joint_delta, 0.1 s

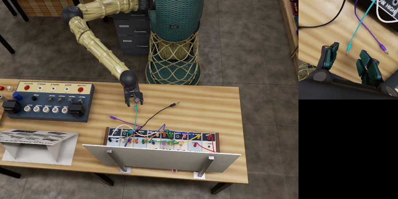R joints 120 42 60 100 110 77 37, 768 -205 946, 2 1 -100, 22 -98 -1, 62. Torso joints 528. Base. Camera 1381 21 2160, -46 -10 -88, -9 99 -7

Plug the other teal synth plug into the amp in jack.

R475490486494495490500500 B500500500
